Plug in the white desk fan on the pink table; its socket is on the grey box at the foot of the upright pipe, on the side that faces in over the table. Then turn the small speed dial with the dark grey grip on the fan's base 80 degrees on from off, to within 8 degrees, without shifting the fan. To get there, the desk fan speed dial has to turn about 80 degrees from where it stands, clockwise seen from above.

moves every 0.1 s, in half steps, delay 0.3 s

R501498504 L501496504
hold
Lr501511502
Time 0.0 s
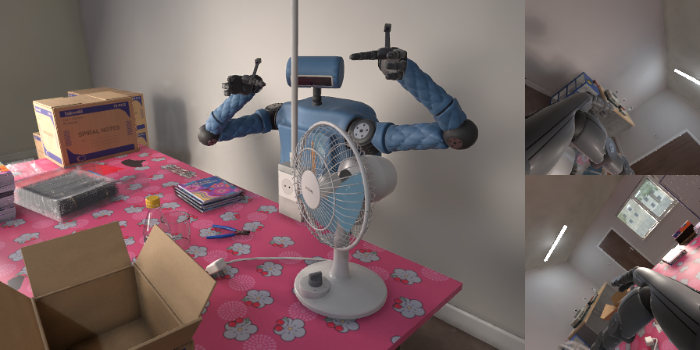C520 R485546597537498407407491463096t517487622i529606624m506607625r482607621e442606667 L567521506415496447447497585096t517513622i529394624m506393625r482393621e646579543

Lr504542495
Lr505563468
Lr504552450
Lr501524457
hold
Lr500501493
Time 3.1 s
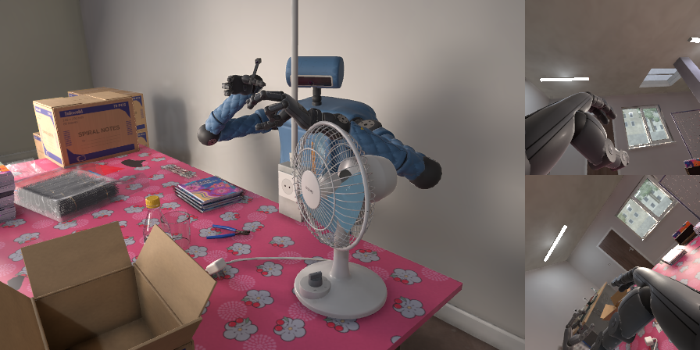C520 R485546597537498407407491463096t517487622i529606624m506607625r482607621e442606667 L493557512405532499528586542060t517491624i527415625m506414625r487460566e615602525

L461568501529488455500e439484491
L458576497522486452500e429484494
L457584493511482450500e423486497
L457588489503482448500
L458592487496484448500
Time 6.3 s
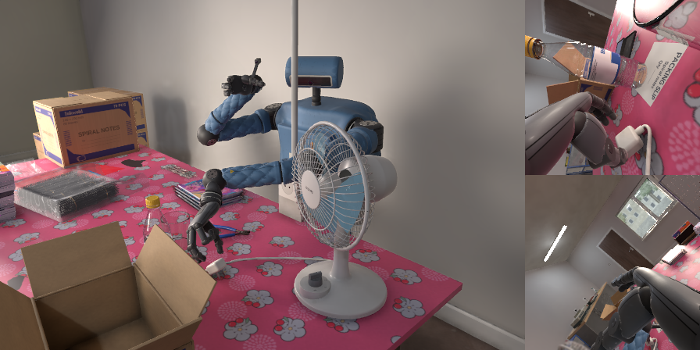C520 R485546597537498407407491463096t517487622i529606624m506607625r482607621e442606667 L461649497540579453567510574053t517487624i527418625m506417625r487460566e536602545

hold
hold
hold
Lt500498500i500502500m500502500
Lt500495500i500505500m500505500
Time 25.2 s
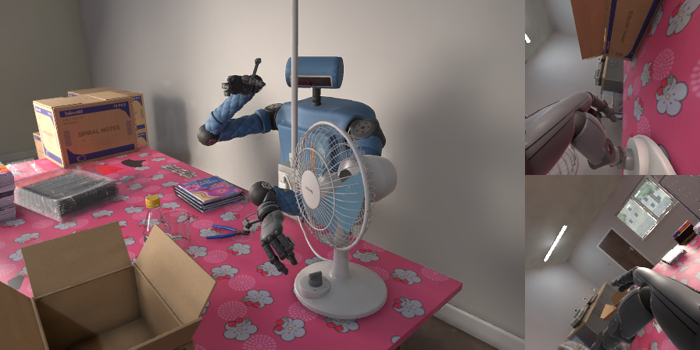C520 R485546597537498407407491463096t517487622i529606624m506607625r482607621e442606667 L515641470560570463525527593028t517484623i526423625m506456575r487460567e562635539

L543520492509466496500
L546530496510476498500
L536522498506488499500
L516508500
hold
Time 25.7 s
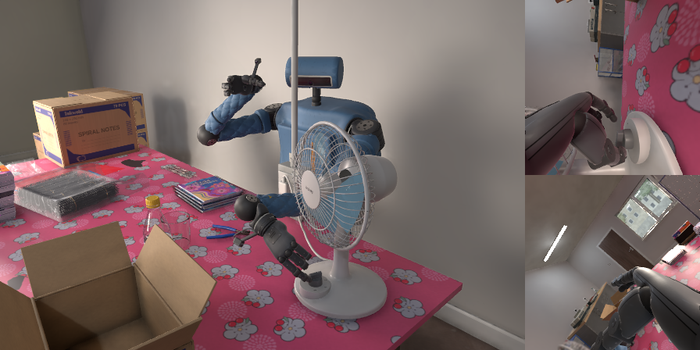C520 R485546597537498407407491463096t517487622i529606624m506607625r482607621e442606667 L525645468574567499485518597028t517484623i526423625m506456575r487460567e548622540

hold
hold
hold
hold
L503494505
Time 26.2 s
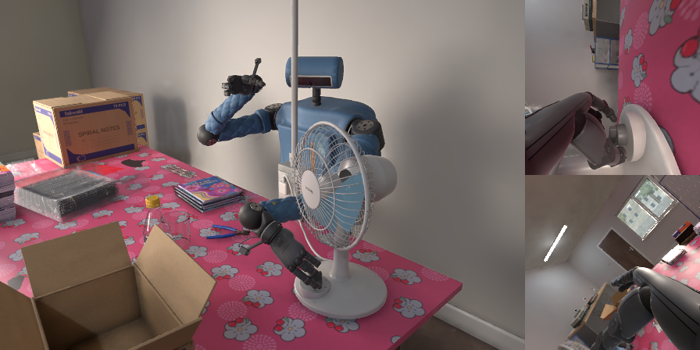C520 R485546597537498407407491463096t517487622i529606624m506607625r482607621e442606667 L529648467574567505480516597028t517484623i526423625m506456575r487460567e549621540

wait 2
L503500505t500499500i500501500
L506502507t500495500i500505500
hold
Li500505500
Lt500497500i500504500
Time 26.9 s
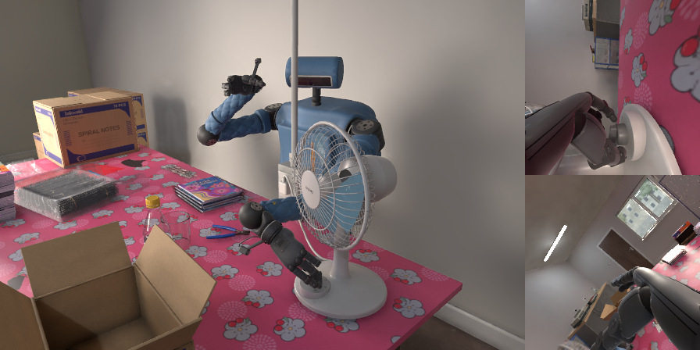C520 R485546597537498407407491463096t517487622i529606624m506607625r482607621e442606667 L529649468575567505480516597028t517484623i526423625m506456575r487460567e549622540

L501498504t500497500i500504500
Lt500497500i500504500
Lt500497500i500504500
Lt500495499i499506498m500500499r500500499
Lt502482496i499518494m500500497r500500497
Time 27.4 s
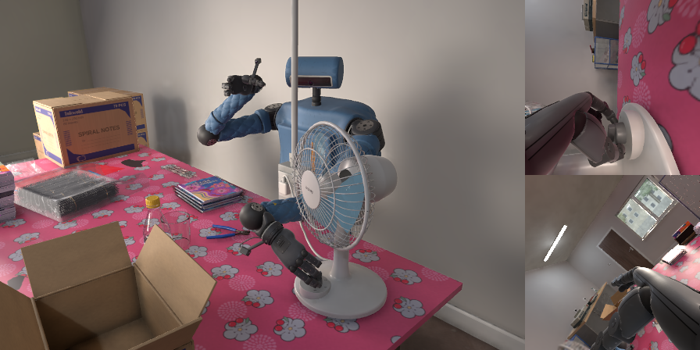C520 R485546597537498407407491463096t517487622i529606624m506607625r482607621e442606667 L530649468574567505480516597019t517479623i526430625m506456575r487460567e550623540

Lt503471491i498528489
L503496505500504500500t504469489i498530487m500500497r500500497
L501496506500508498500t504468489i497531487m500500497r500500497
L501496506500508498500m500500497r500500497
L503496505502510498500m500500497r500500497
L503496505502514498500m500500497r500500497
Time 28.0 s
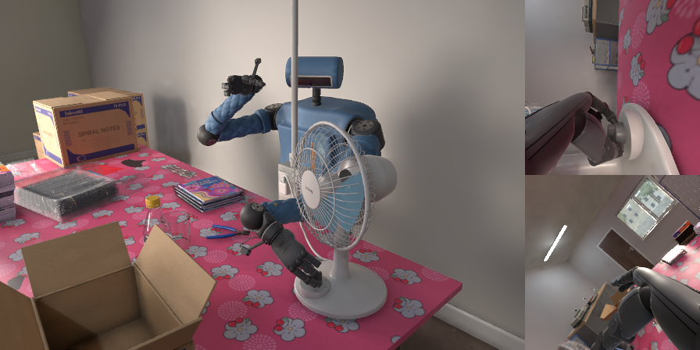C520 R485546597537498407407491463096t517487622i529606624m506607625r482607621e442606667 L530649468575566503482516597015t516476623i525433624m506456572r487460564e550624540

L503496505502516498500
L503496505502518498500m500500497r500499497
L501496506501518496500
L501496506499520496500t505469489m500500497e528514496
L502496508499522496500r500499499
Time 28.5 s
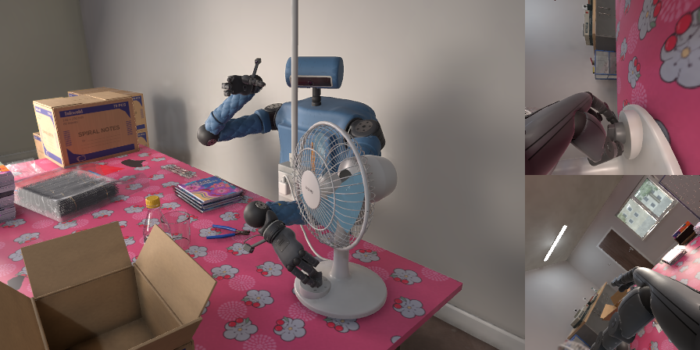C520 R485546597537498407407491463096t517487622i529606624m506607625r482607621e442606667 L530649468576565494494516599014t516475623i525433625m506456567r487460559e556630539

L504496507501522496500
L501496506501522496500
L501496506501524496500
L502496508501526494500
L504496507499524494500
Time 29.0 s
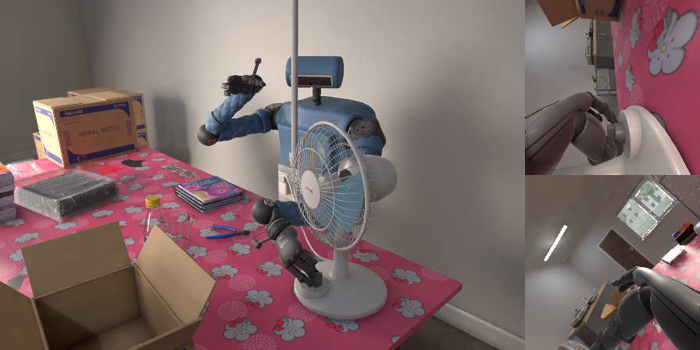C520 R485546597537498407407491463096t517487622i529606624m506607625r482607621e442606667 L530649468575562478515516598014t516475623i525432625m506456564r487458557e565635538

L504496507499524496500
L504496507499524496500
L504496507499524494500
L503496505499526494500
L503496505499526496500
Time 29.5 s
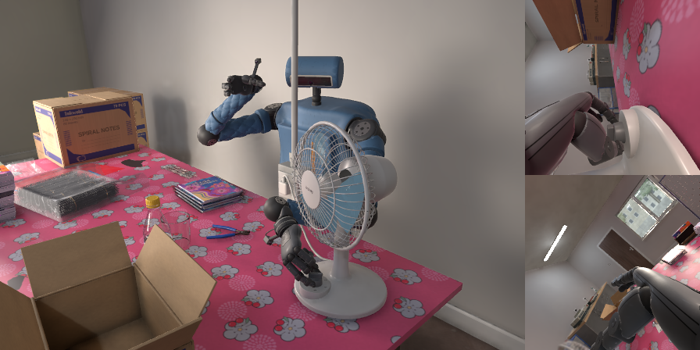C520 R485546597537498407407491463096t517487622i529606624m506607625r482607621e442606667 L530649468570559460538516591014t516475623i525432625m506456564r487458557e575640537

L504496507499524496500
L504496507499524494500
L504496507497526495500
L504496507497526497500
L504496507499524496500
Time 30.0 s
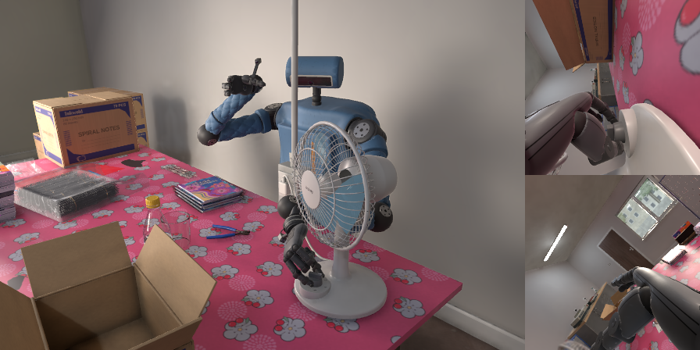C520 R485546597537499407407491463096t517487622i529606624m506607625r482607621e442606667 L530649468561555443559516579014t517475623i525432625m506456564r487458557e587642537

L504496507497524497500
L504496507497524497500e544486494
L504496507497524495500
L503498505497526495500
L505498505497526497500
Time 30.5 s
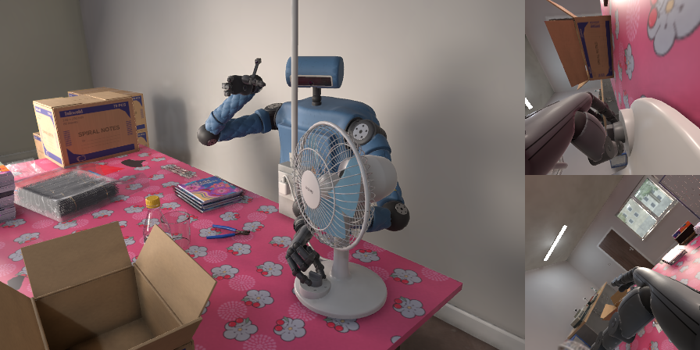C520 R485546597537499407407491463096t517487622i529606624m506607625r482607621e442606667 L530649469547551428577516561014t517474623i525432625m506456564r487458557e600641536

L506496507498526498500i497533485m500499499r500499499
L504496507497524497500
L503498505497520497500
L503496505498518498500
L503496505498510498500
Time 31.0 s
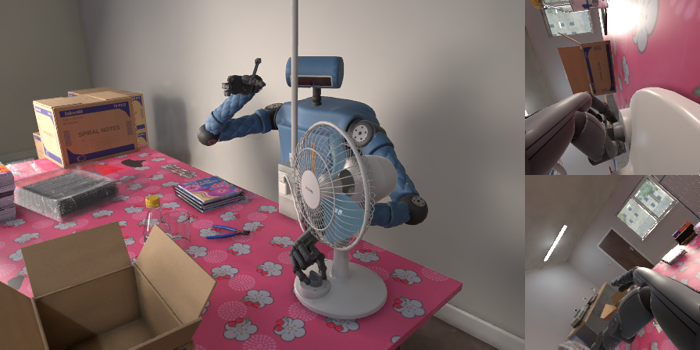C520 R485546597537499407407491463096t517487622i529606624m506607625r482607621e442606667 L530649469529548417590515541014t517474623i525432625m506455564r486457556e613636535

hold
hold
hold
hold
hold
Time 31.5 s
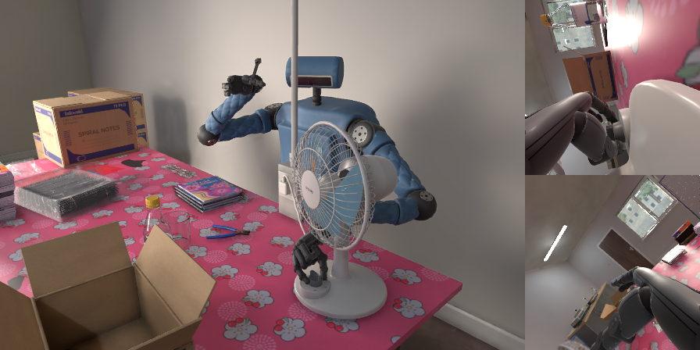C520 R485546597537499407407491463096t517487622i529606624m506607625r482607621e442606667 L530649469521546414594515531015t517475623i525432625m506455563r486457556e619632535

Lt504475492i498529489
Lt502489498i499513497
Lt500501500i500499500
Lt500501500
Lt500502500i500499500
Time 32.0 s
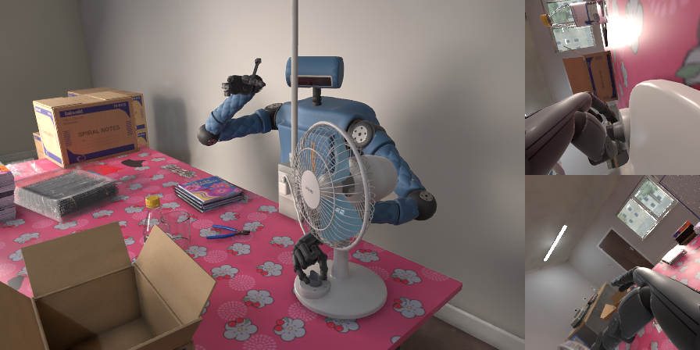C520 R485546597537499407407491463096t517487622i529606624m506607625r482607621e442606667 L530649469521546414594515531015t517475623i525432625m506455563r486457556e619632535

L500498502500500500500t500502500i500499500
Lt500505500i500497500m500500501r500500501
Lt500510500i501491499m500501505r500501505
Lm500500506
Li500495499m500500506r500501505
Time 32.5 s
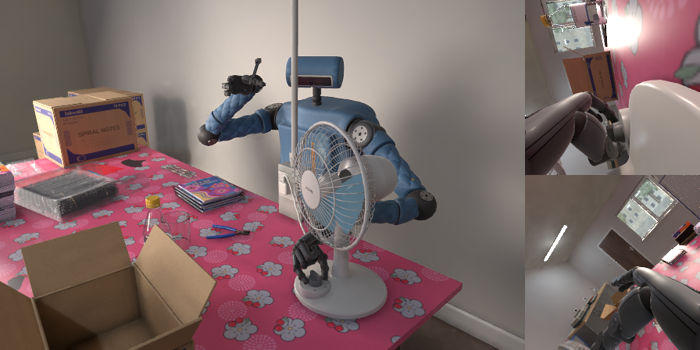C520 R485546597537498407407491463096t517487622i529606624m506607625r482607621e442606667 L530649469521546414594515531019t517477623i526428626m506455563r486457556e619632535

Li500499500m500500506r500501505
Lm500501505r500501505
Lt500501500m500501504r500501504
Lt500502500m500500502
L501494504
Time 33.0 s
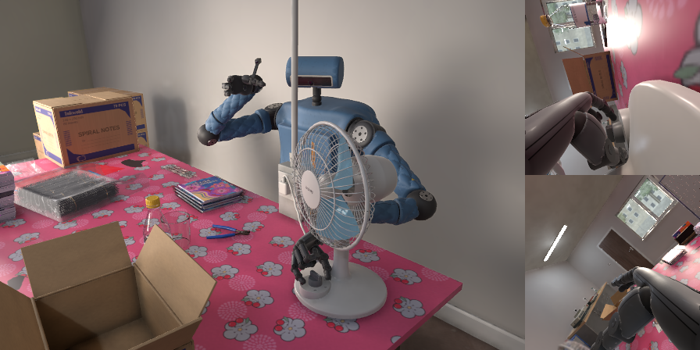C520 R485546597537498407407491463096t517487622i529606624m506607625r482607621e442606667 L530650469521546414594515531032t517486623i527420625m506456572r487459563e619632535

L498490511
L497484521499502496500
L489484531495508489500
L482486537493514479500t500499500
L475490536489520468500
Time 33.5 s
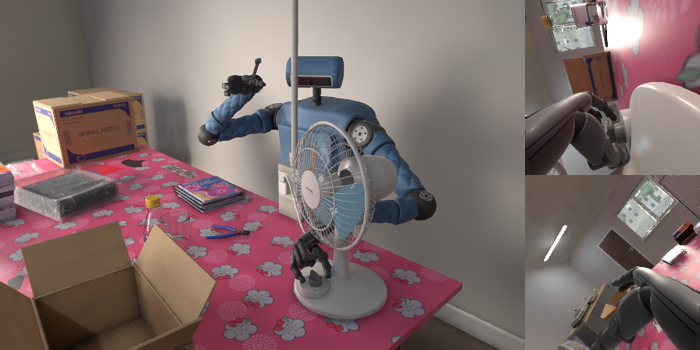C520 R485546597537499407407491463096t517487622i529606624m506607625r482607621e442606667 L530649470521546414594515531033t517488623i527420625m506456575r487459566e618632535

L472494531485524460500
L474498529486526458500
L475500526486526458500
L480500521488524464500
L485498516489520472500
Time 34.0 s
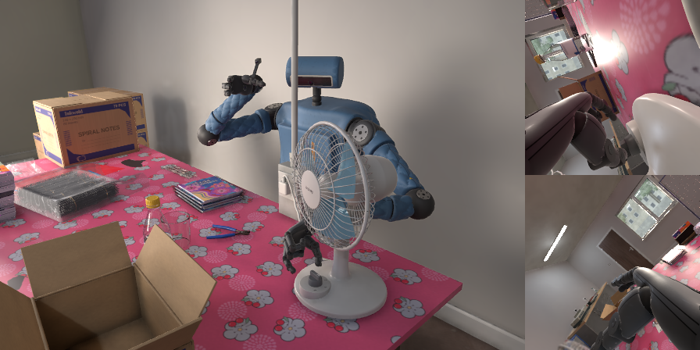C520 R485546597537498407407491463096t517487622i529606624m506607625r482607621e442606667 L523646479516532407599490514032t517487623i527420625m506456575r487459566e616630533

L492498510494512483500
hold
hold
hold
hold
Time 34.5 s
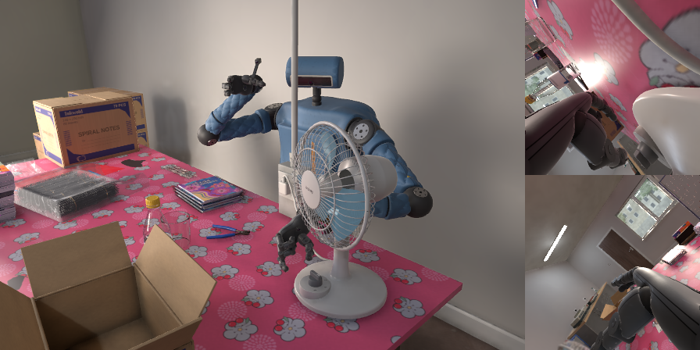C520 R485546597537498407407491463096t517487622i529606624m506607625r482607621e442606667 L519646482507519402593464499032t517487623i527420625m506456575r487459566e614628531

L501496504
L498496502
hold
hold
hold
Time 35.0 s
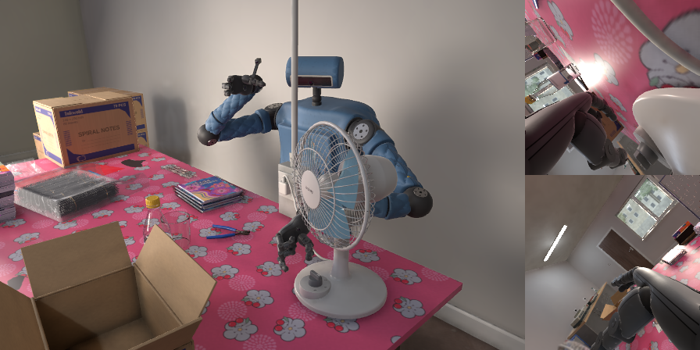C520 R485546597537498407407491463096t517487622i529606624m506607625r482607621e442606667 L519646483507520402594465499032t517487623i527420625m506456575r487459566e614628531

hold
hold
hold
hold
hold
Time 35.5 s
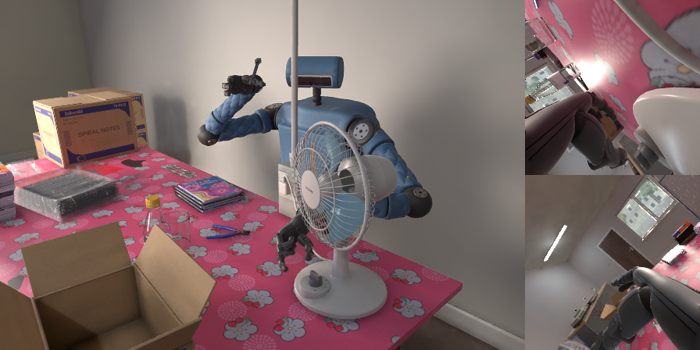C520 R485546597537498407407491463096t517487622i529606624m506607625r482607621e442606667 L518646482507520402594465499032t517487623i527420625m506456575r487459566e613628531

hold
hold
hold
hold
hold
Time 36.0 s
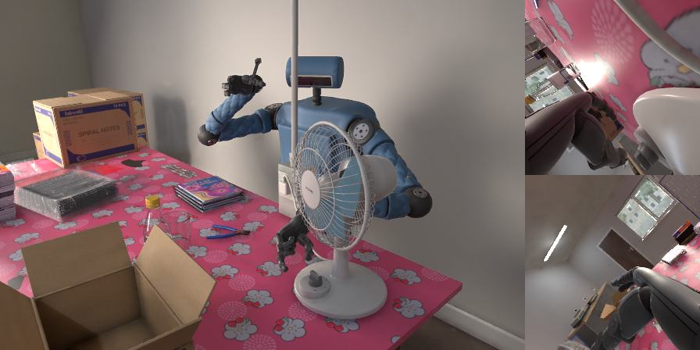C520 R485546597537498407407491463096t517487622i529606624m506607625r482607621e442606667 L518646482507520402594465499032t517487623i527420625m506456575r487459566e613628531

hold
hold
hold
hold
hold
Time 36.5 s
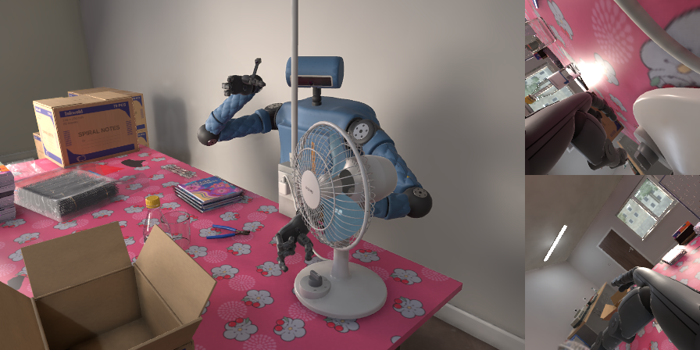C520 R485546597537498407407491463096t517487622i529606624m506607625r482607621e442606667 L518646482507520402594465499032t517487623i527420625m506456575r487459566e613628531

hold
hold
hold
hold
hold
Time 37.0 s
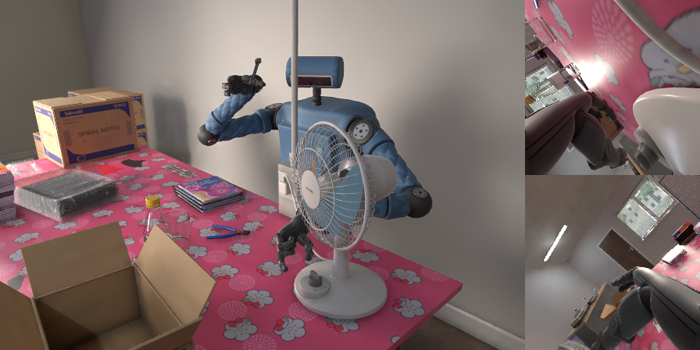C520 R485546597537498407407491463096t517487622i529606624m506607625r482607621e442606667 L518646482507520402594465499032t517487623i527420625m506456575r487459566e613628531

hold
hold
hold
hold
hold
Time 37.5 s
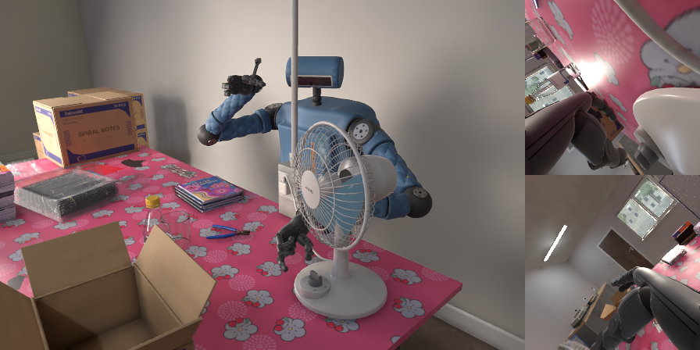C520 R485546597537498407407491463096t517487622i529606624m506607625r482607621e442606667 L518646482507520402594465499032t517487623i527420625m506456575r487459566e613628531

done
